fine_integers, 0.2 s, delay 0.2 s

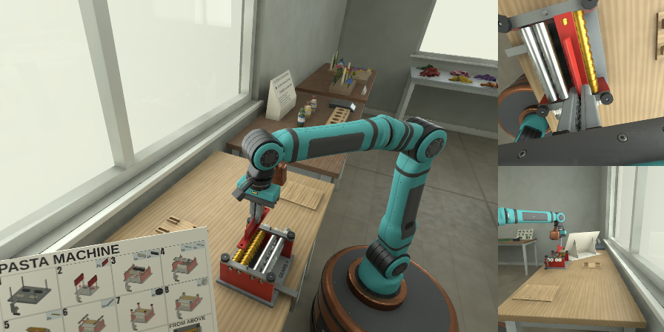R 517 472 183, 1 0 -100, 100 -1 1, 3. Base. Camera 302 1057 740, 33 -78 -53, -91 -42 6
51698,47205,18289,22271,22060,21,323,0,0,0

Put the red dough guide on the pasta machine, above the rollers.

48653,49519,15632,22303,22109,7,0,3,2,-2
